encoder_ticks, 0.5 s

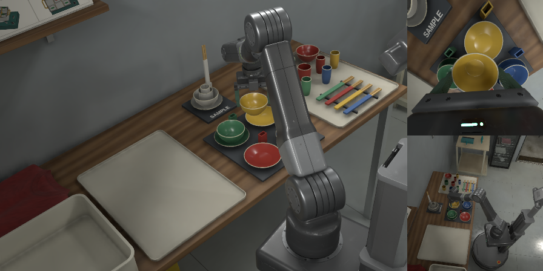R joints 33 47 71 0 62 18, 510 -365 144, 0 0 -100, -77 -64 0, 101. Torso joints 470. Base. Camera -329 764 1155, 54 -55 -63, -77 -63 -11
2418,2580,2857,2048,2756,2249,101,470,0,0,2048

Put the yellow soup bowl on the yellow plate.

2471,2683,2754,2046,2753,2198,92,470,0,0,2048
